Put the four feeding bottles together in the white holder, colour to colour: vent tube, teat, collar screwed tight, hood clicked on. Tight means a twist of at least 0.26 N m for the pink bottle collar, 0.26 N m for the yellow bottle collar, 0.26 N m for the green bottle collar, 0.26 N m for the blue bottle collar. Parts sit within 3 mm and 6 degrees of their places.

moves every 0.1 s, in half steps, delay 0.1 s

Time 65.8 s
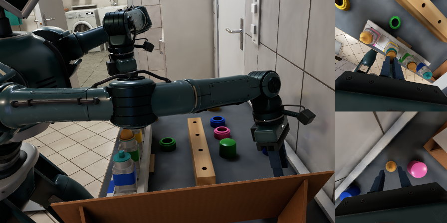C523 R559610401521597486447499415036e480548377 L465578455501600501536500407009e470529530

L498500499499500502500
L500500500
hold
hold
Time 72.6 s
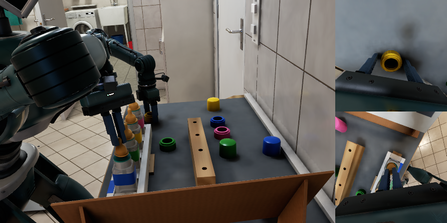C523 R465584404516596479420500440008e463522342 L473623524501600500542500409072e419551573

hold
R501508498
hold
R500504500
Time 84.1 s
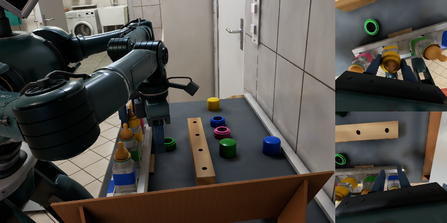C523 R487589406500600500517500401033e463536335 L465595454500600499443499418052e472541530

L499502502501614498500
L500502503503614500500
L500502503503614500500
L500502503503614500500e501502498
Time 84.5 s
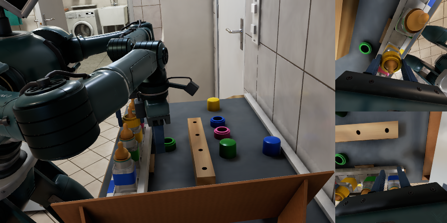C523 R487589406500600500517500401033e463536335 L465595454500600499400500497052e473543529

L500502503501614498500
L502502504501614498500
L502502504501614498500
L503502502504612498500
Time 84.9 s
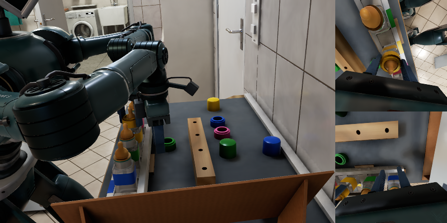C523 R487589406500600500517500401033e463536335 L464595454499600499430501572052e472545530

L503502502502612497500e501500498
L503502502502614497500
L503502502501614498500
L503502502501614498500
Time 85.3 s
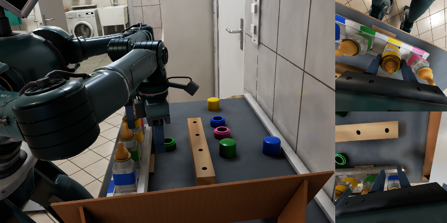C523 R487589406500600500517500401033e463536335 L464595454499600499506501600052e473546529

L503502502501614498500
L502502501501614496500
L503502500501614496500e501498496
L503502500501614498500
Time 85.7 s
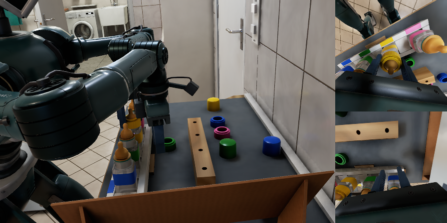C523 R487589406500600500517500401033e463536335 L464595455499600499578501563052e473547529

L504502501501598498510
L502502501500524497509
L502502501501444498500
L500500500500402500500
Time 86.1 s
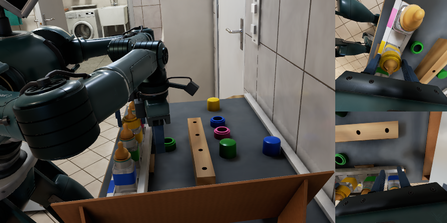C523 R487589406500600500517500401033e463536335 L465596455500600500598500521061e473547529

L501500498500394500500e500490497
L500500500500394500500
L500498500500394500500
L500500500499394502500
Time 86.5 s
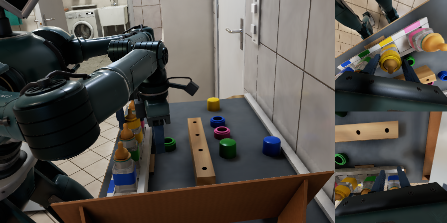C523 R487589406500600500517500401033e463536335 L465596455500600500558500581061e473546529

L500500500499394502500
L500500500500392500500e500492500
L498500499500392500500
L498500499500394500500
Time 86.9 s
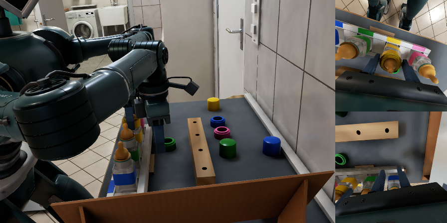C523 R488589406500600500517500401033e463536335 L465596455500600500484500599061e473545529

L500500500500394500500
L502500501500394500500e499488502
L500500500499394502500
L500500500499394502500
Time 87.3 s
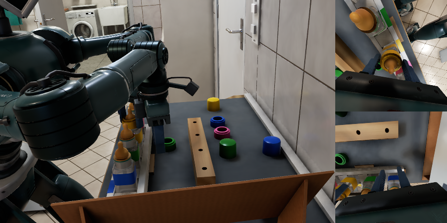C523 R487589406500600500517500401033e463536335 L465596455500600500419500559061e473544529

L500500500500394500500
L500500500500394500500
L500500500500394500500
L500500500499394502500
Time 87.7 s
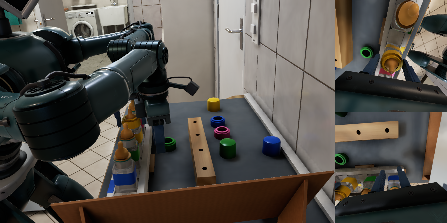C523 R487589406500600500517500401033e463536335 L465596455500600500403500476061e473543529

L500500500499394502500e499490502
L500500500499394502500
L500500500500394500500
L500500500500394500500
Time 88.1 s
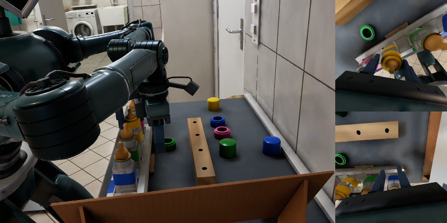C523 R487589406500600500517500401033e463536335 L465596455500600500440500420061e472541530

L500500500500394500500e500488497
L500500500499394502500
L500500500499394502500
L500500500499394502500
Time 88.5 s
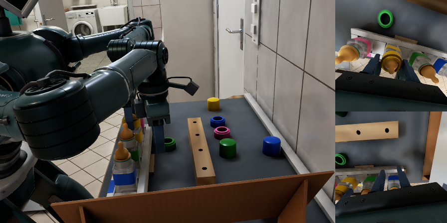C523 R487589406500600500517500401033e463536335 L465596455500600500513500401061e472540529

L500500500500408500489
L500500500500480500500
L500500500500560500500e500498497
L500500500500602500496
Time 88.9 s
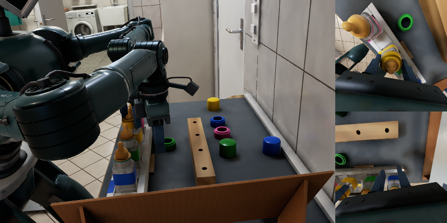C523 R487589406500600500517500401033e463536335 L465596455500600500555500417053e472539530

L500500500500610500500
L499500502500610500500
L499502502501610498500
L499502502501608498500
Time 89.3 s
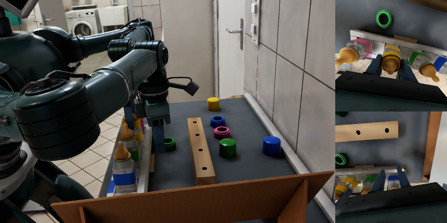C523 R487589406500600500517500401033e463536335 L465596454500600499479499402053e472541530

L499502502503608500500e502502501
L500502503503610500500
L500502503503610500500
L500502503503610500500
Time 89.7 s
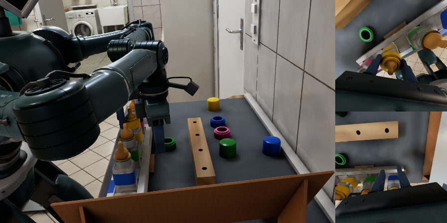C523 R487589406500600500517500401033e463536335 L465596454500600499421499438053e472542530

L500502503501610498500
L500502503501610498500
L502502504501602498500e500500497
L502502504503564500500
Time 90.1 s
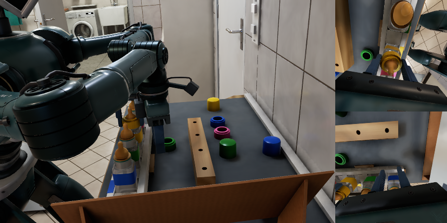C523 R487589406500600500517500401033e463536335 L464596454499600499403500523053e473544530

L502502504503524500500
hold
hold
L502502504502544497500
